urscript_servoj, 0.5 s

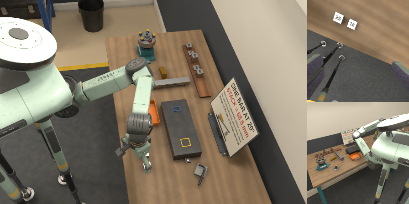R joints 20 114 65 99 61 109 50, 329 -418 220, 0 0 -100, 0 -100 0, 120. Torso joints 607. Base. Camera 22 -856 1329, 37 45 -81, 82 -57 6
servoj([0.3453, 1.9884, 1.1297, 1.7349, 1.0586, 1.8944, 0.8812])
rq_move(0)
set_torso([0.607])
set_base([0.000, 0.000, 0.0000])

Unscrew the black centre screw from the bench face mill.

servoj([0.3433, 1.9878, 1.1288, 1.7362, 1.0589, 1.8943, 0.8819])
set_base([0.030, -0.065, 0.0423])
